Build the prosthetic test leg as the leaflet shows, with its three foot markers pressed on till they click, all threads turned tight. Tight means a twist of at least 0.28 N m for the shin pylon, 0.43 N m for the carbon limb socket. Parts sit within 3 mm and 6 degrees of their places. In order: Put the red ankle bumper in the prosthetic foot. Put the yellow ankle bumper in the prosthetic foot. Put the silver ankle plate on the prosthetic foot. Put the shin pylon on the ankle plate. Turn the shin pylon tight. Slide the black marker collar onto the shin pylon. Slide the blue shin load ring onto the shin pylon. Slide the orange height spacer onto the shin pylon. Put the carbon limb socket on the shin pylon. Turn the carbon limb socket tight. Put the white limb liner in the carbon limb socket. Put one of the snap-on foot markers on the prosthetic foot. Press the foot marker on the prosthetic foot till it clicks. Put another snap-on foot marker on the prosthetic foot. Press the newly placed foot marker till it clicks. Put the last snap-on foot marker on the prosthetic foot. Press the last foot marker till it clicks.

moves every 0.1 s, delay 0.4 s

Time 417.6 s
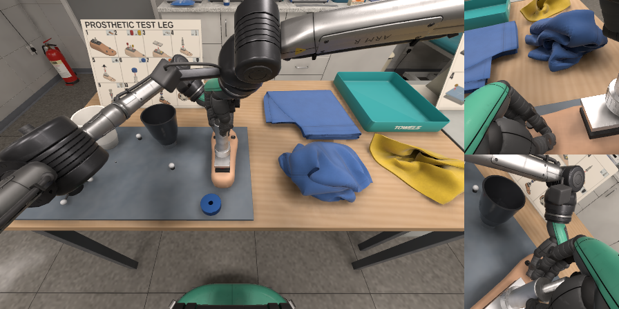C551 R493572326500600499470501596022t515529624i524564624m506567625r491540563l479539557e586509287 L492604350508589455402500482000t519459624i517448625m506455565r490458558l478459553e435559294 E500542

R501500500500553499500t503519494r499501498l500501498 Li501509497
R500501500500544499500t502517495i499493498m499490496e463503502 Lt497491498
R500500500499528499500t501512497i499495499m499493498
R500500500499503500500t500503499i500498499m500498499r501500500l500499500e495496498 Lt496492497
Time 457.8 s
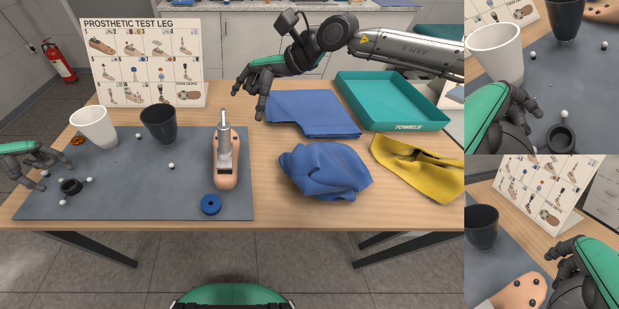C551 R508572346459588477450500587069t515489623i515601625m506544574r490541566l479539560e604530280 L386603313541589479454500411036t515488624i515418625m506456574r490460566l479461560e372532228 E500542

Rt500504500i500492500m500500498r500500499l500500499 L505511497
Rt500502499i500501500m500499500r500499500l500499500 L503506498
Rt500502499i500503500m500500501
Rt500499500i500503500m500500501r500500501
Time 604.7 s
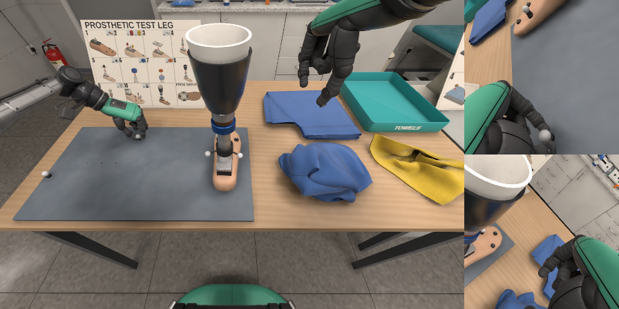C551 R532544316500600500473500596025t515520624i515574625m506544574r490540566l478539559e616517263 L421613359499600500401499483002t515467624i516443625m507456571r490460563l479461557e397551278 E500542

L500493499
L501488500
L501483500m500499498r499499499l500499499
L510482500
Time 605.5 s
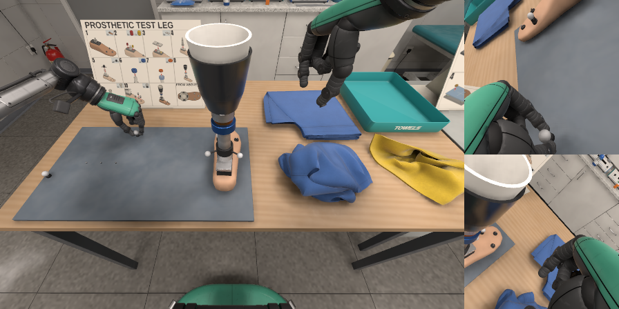C551 R532544316500600500473500596025t515520624i515574625m506544574r490540566l478539559e616517263 L421607359499600500402499483003t515467624i516443625m507456564r490459557l479459552e395549277 E500542

L552493501e512497511
L552492501
L552493501
L552492502
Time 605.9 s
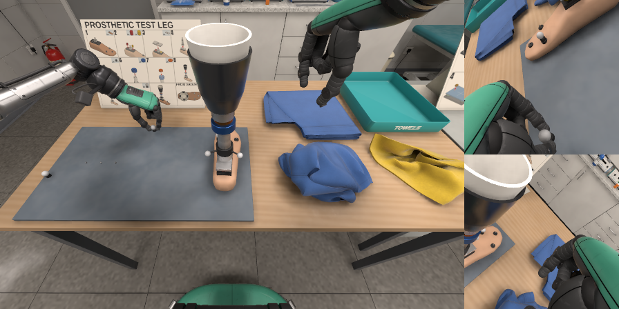C551 R532543316500600500473501596025t515520624i515574625m506544574r490540566l478539559e616517263 L439603360499600500402499483003t515467624i516443625m507455564r490457557l478459552e397547278 E500542

L552493502e522496515
L552493501
L552492501
L549496501
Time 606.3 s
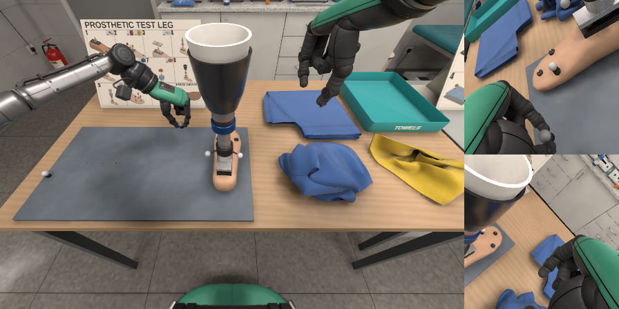C551 R532543316500600500473500596025t515520624i515574625m506544574r490540566l478539559e616517263 L461600361499600500402499483003t515467624i516443625m507455564r490457557l478459552e403547284 E500542

L543502501
L531510500
L515516500e511504503
L503515500
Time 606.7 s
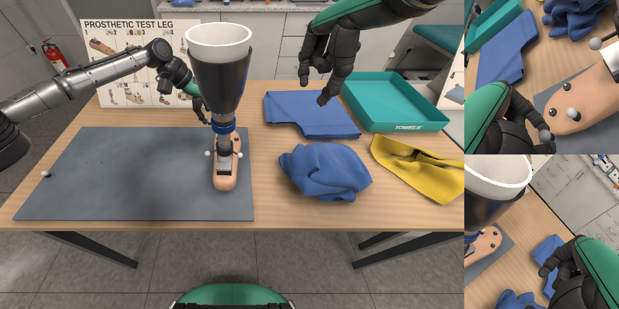C551 R532543316500600500473500596025t515520624i515574625m506544574r490540566l478539559e616517263 L484597362499600500401499483003t515467624i516443625m507455564r490457557l478459552e414545290 E500542

hold
hold
L500500500
hold
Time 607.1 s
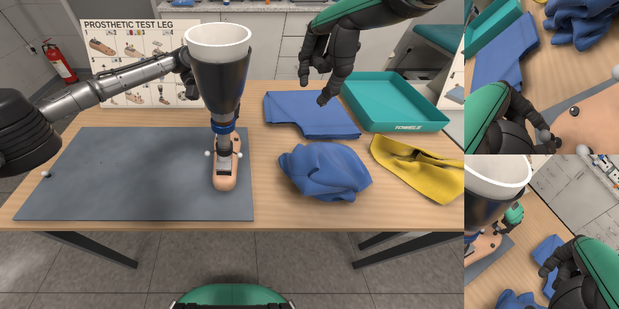C551 R532543316500600500473500596025t515520624i515574625m506544574r490540566l478539559e616517263 L495602362499600500402499483003t515467624i516443625m507455564r490457557l478459552e423547294 E500542

L500500500500500499500
L499501500501500498500
L499502500501500497500
L499502500501501497500
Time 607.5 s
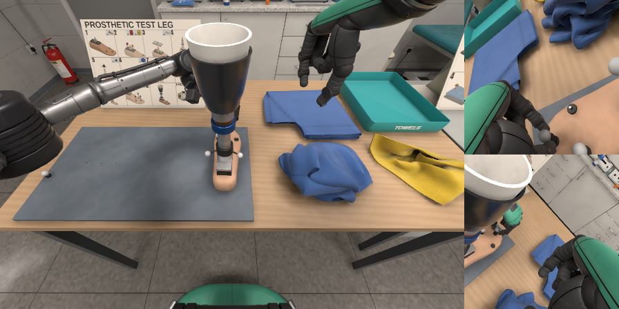C551 R532543316500600500473500596025t515520624i515574625m506544574r490540566l478539559e616517263 L495603362499600500402499483003t515467624i516443625m507455564r490457557l478459552e423547294 E500542

L499503500
L500503501500500499500
L501502501
L501502500
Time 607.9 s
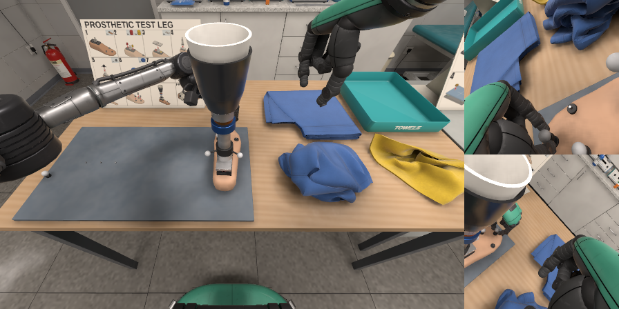C551 R532543316500600500473500596025t515520624i515574625m506544574r490540566l478539559e616517263 L495604362502600501402503483003t515467624i516443625m507455564r490457557l478459552e422549293 E500542

L500502500
L500502500
L500503500
hold
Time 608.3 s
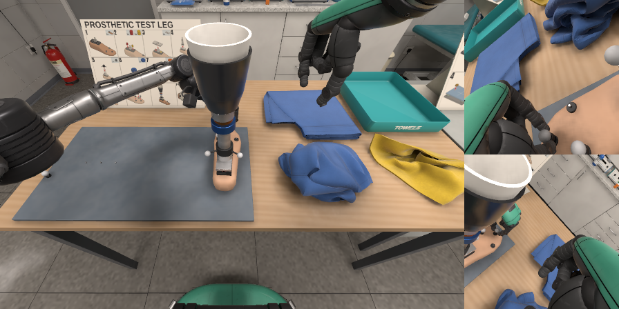C551 R532543316500600500473500596025t515520624i515574625m506544574r490540566l478539559e616517263 L495605363504600501401504483003t515467624i516443625m507455564r490457557l478459552e422550293 E500542

L500500500
hold
hold
hold
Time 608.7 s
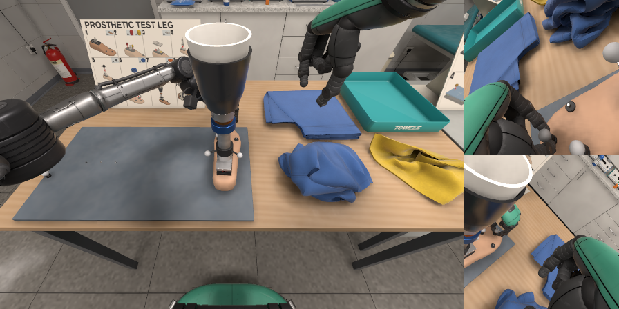C551 R532543316500600500473500596025t515520624i515574625m506544574r490540566l478539559e616517263 L495606363504600501401504483002t515467624i516444625m507455564r490457557l478459552e422550293 E500542

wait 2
Li501505498
Lt500497499i500502499
Lt500501500i500499500
Li500499500
Lt500502500i500498500
Lt500502500i500498500
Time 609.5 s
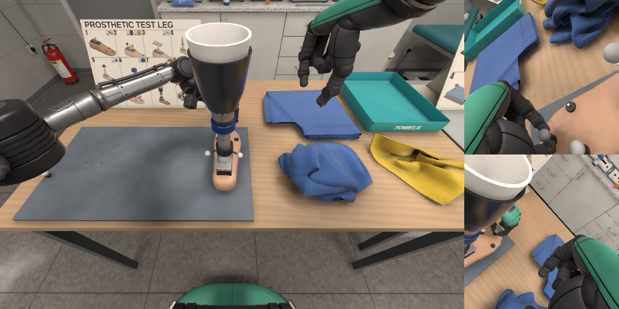C551 R532543316500600500473500596025t515520624i515574625m506544574r490540566l478539559e616517263 L495606363504600501401504483002t515467624i516444625m507455564r490457557l478459552e422550293 E500542

Lt500505500i499495500m500500501
Lt500504500i499493500m500502504r500502504l500500503
Lt500502500m500501504r500501504l500501503
Lm500502505r500503504
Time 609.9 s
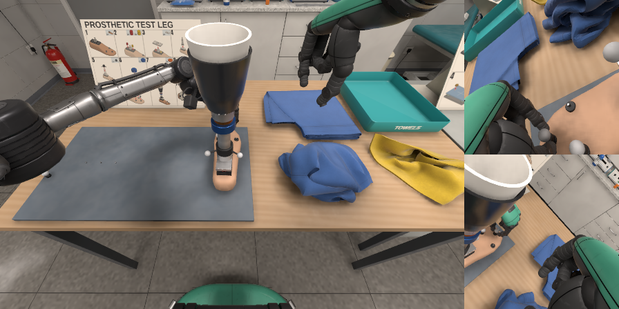C551 R532543316500600500473500596025t515520624i515574625m506544574r490540566l478539559e616517263 L495606363504600501401504483005t515469624i516442625m507455564r490457557l478459552e422550293 E500542

L500499500m499500506r500501505l501502503
L500494500r500501505l501501503
L500488500m500499504r500499503l501501503
L500485500r500500502l500500502
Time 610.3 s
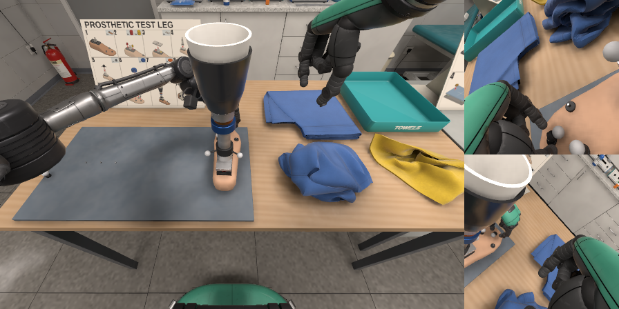C551 R532543316500600500473500596025t515520624i515574625m506544574r490540566l478539559e616517263 L495606363504600501401504483011t515473624i515435625m507457568r490459560l478460554e422550293 E500542

L500486500r500500501l500500502
L499492500
L499497500
hold
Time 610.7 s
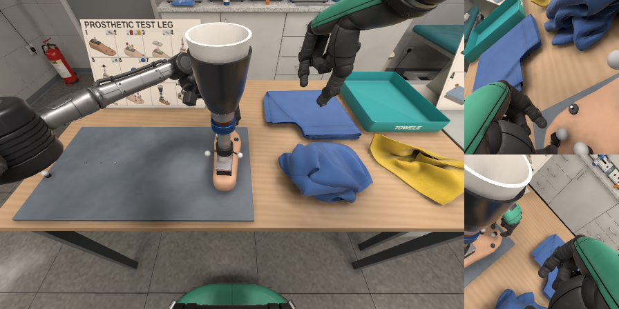C551 R532543316500600500473500596025t515520624i515574625m506544574r490540566l478539559e616517263 L495603363504600502401504483012t515472624i515434625m506457573r490460565l479461558e422549293 E500542

Lt500497500i500503500
Lt500496500i500504500
Li500504500
Lt500497500i500504500
Lt500497500i501504500
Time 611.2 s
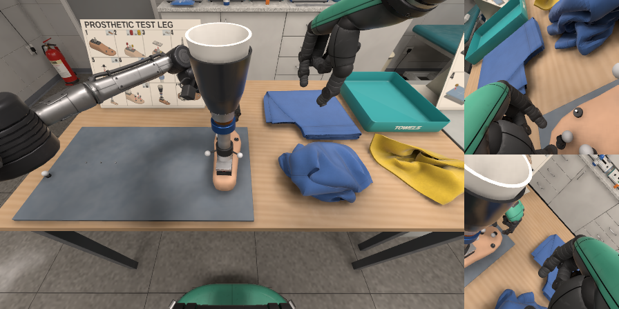C551 R532543316500600500473500596025t515520624i515574625m506544574r490540566l478539559e616517263 L495600363504600501401504483012t515472624i515434625m507457574r490460566l479461559e421548293 E500542

Lt500497500i501504500
Lt500497500i501504500
Lt500497500i500504500
Lt500497500i500504500
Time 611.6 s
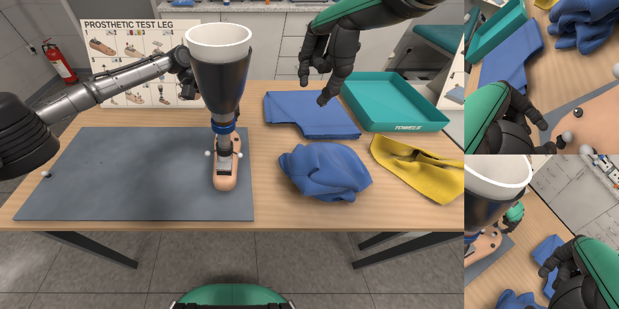C551 R532543316500600500473500596025t515520624i515574625m506544574r490540566l478539559e616517263 L495600363504600501401504483005t515468624i515439625m507457574r490460566l479461559e421548293 E500542

Lt499497500i500504500
Lt499497500i500505500
Lt500497501
L500501499t500496501
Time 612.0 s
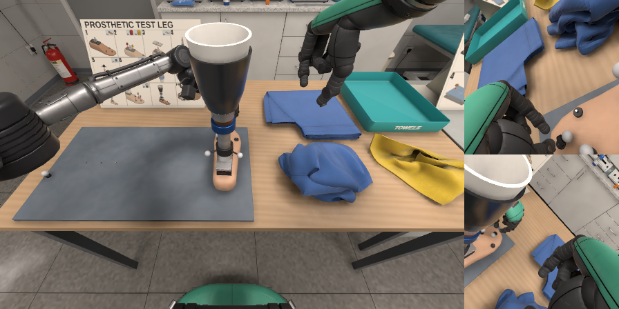C551 R532543316500600500473500596025t515520624i515574625m506544574r490540566l478539559e616517263 L495600363504600501401504483000t515465624i516444625m507457574r490460566l479461559e421548293 E500542

L499503499t500495500
L498505499t501495498i501506498
L499506499500501500500t501495498i501506498m500500498r500500498l500499498
L500505499m500500497r500500497
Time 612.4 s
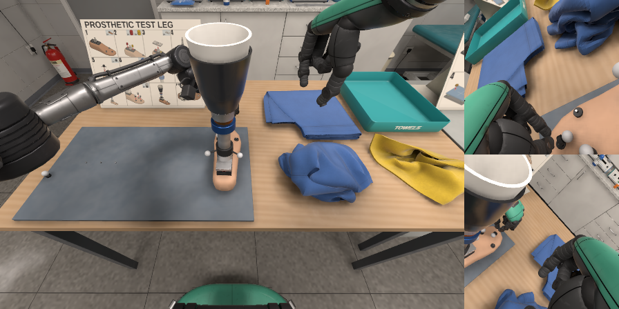C551 R532543316500600500473500596025t515520624i515574625m506544574r490540566l478539559e616517263 L495600363504600501401504483000t515462624i516448626m507457574r490460566l479461559e421548293 E500542

L500505500m500500497r500500497l500500497
L500505500m500500497r500499498l500500498
L500505500m500500497r500499498
L500504500l501499499
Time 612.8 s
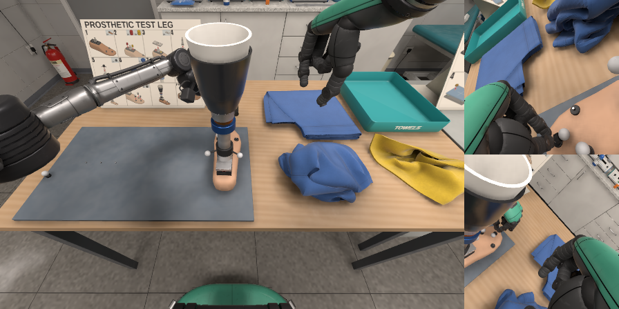C551 R532543316500600500473500596025t515520624i515574625m506544574r490540566l478539559e616517263 L494602362504600501401504484000t515460625i517449625m507456574r490460565l479461559e421549293 E500542

Lr500500499
L500501499t500495498i501506498
Lt501494498i501507498
Lt501493498i501506498
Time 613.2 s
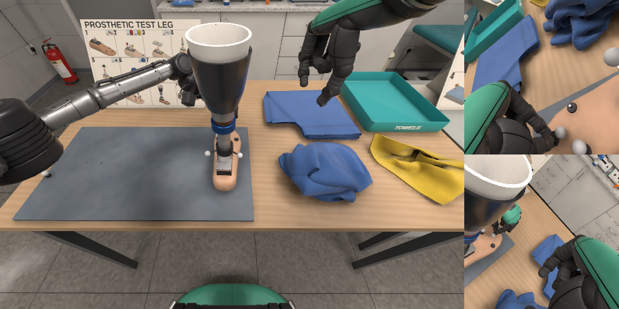C551 R532543316500600500473500596025t515520624i515574625m506544574r490540566l478539559e616517263 L494604363504600501401504484000t515460625i517449625m507456570r490459562l478460556e422550293 E500542

L500500500t502494498i501505498
L500498500t502490497i502509497m500500501
L500496500t502498500i500498501r500500501l500501501
L500493500t502497500i499498501m500500503r500500502l500501502
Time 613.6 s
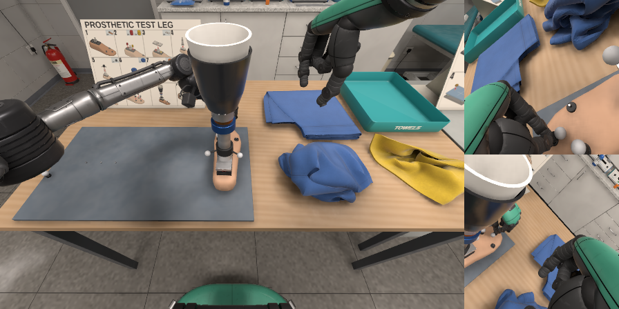C551 R532543316500600500473500596025t515520624i515574625m506544574r490540566l478539559e616517263 L494604363504600502401504484000t514459624i517451625m507456569r490459561l479460555e422550293 E500542

L500490500t502498499
L500486500t502504500i499494501m500500503r500500502l500500502
L500484500t502512500i499486501m500500503r500500502l500500502
L500484500t501515500i498483500
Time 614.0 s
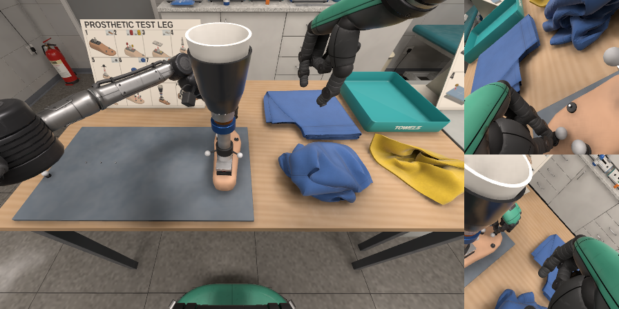C551 R532543316500600500473500596025t515520624i515574625m506544574r490540566l478539559e616517263 L494604362504600501401504484000t513460625i518451625m507456569r490459561l479460555e422550293 E500542

L500487499r500500502l500500501
Ll500500501
L500498500
hold
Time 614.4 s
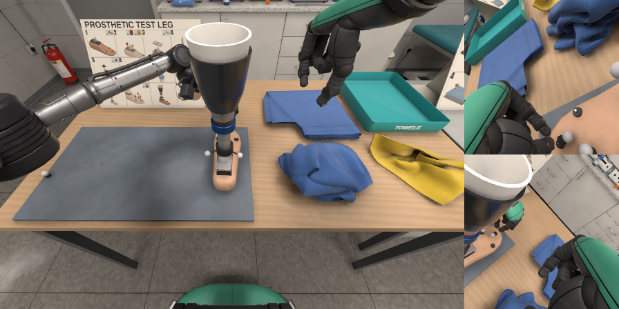C551 R532543316500600500473500596025t515520624i515574625m506544574r490540566l478539559e616517263 L494598363504600502401504484000t515465625i516443626m507457573r490459564l479461558e421548293 E500542

hold
L501503497499503502500e504496502
L501506494499506503500
L501506493500507503500
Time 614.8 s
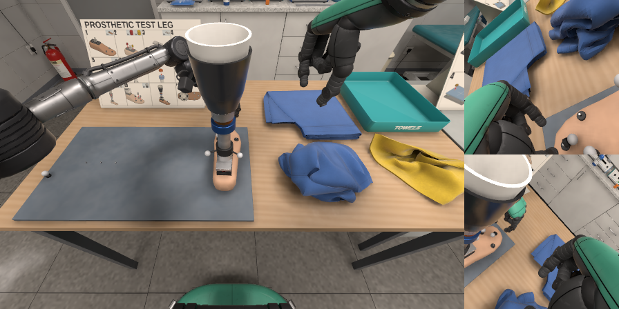C551 R532543316500600500473500596025t515520624i515574625m506544574r490540566l478539559e616517263 L494595363504600501401504484017t515476625i515431626m507456574r490459566l478461560e421547293 E500542

L501506494500507502500
L501503496
hold
L500500500
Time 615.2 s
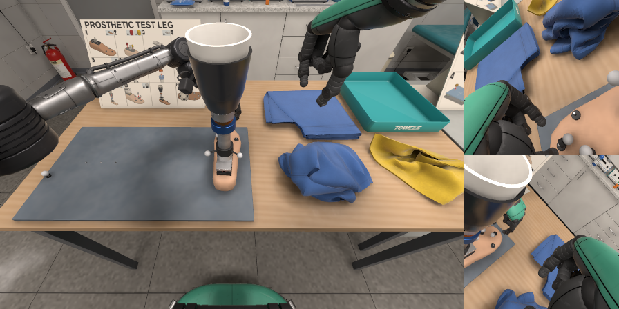C551 R532543316500600500473500596025t515520624i515574625m506544574r490540566l478539559e616517263 L494597361501600500401501490017t515476625i515431626m507456574r490459566l478461560e422546294 E500542

hold
L500501500
L500506500500501501500
L500511499
L500514499
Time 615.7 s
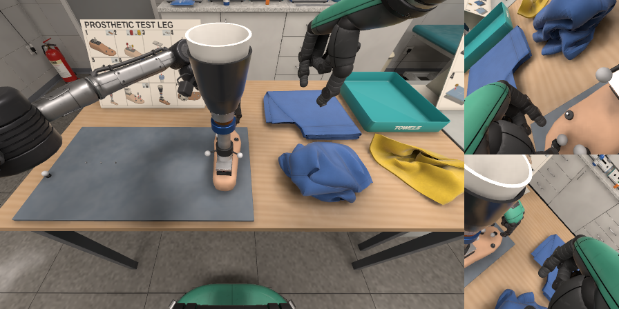C551 R532543316500600500473500596025t515520624i515574625m506544574r490540566l478539559e616517263 L495598360500600500400500495017t515476625i515431626m507456574r490459566l478461560e423546294 E500542

L500514500
L500513500
L500511500
hold
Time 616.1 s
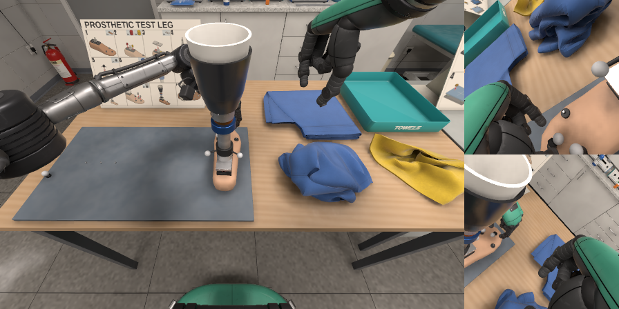C551 R532543316500600500473500596025t515520624i515574625m506544574r490540566l478539559e616517263 L495601360499600500400499496017t515476625i515431626m507456574r490459566l478461560e424548294 E500542

L500501500
hold
Lt500494500i500507500
hold
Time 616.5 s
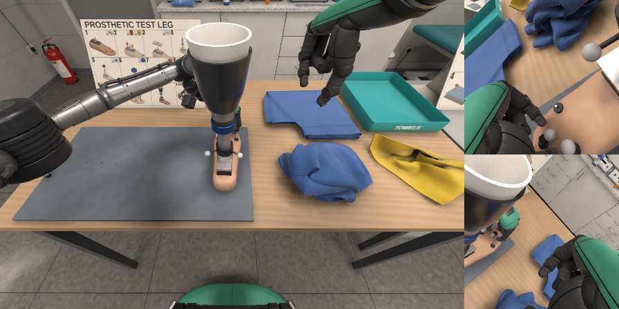C551 R532543316500600500473500596025t515520624i515574625m506544574r490540566l478539559e616517263 L495607360499600500400499496017t515476625i515431626m507456574r490459566l478461560e425550293 E500542

Lt500494500i501507500
Lt500495500i501507500
Lt500495500i501507500
Lt500495500i501508500
Lt500498499i500505498
